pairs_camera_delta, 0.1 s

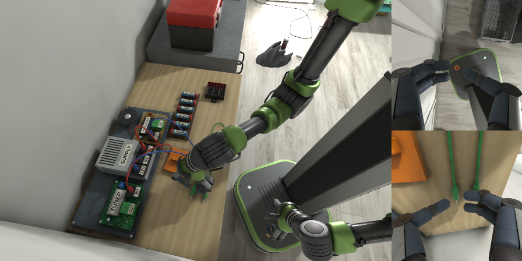R -7 190 709, 4 69 72, 96 17 -22, 21, tips 0 -20 129, 12 19 130, -12 18 130. L 267 329 778, -23 47 85, 13 -85 51, 21, tips 0 19 130, 12 -19 130, -12 -19 130. Base. Camera 1585, -3 -51 -86

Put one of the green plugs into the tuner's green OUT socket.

R: position x=-1 y=+3 z=+4 thumb thumb_x=+0 thumb_y=+0 thumb_z=+0 index index_x=+0 index_y=+1 index_z=+0 middle middle_x=+0 middle_y=+0 middle_z=+0 | L: position x=+0 y=+0 z=+0 grip=+1 thumb thumb_x=+0 thumb_y=+1 thumb_z=+0 index index_x=+0 index_y=+0 index_z=+0 middle middle_x=+0 middle_y=+0 middle_z=+0 | base forward=+0 left=+0 turn_left=+0.0
